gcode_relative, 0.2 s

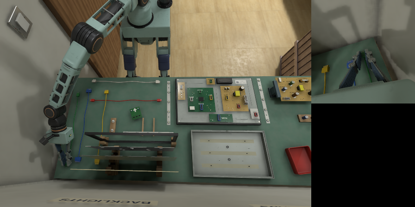R 797 -351 24, 76 -2 -65, -3 -100 -1, 15. Base. Camera 808 148 880, -36 -6 -93, -3 100 -5

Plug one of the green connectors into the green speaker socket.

G91 G1 X0.0 Y0.0 Z0.0 A0.0 B0.0 C0.0 S7.5
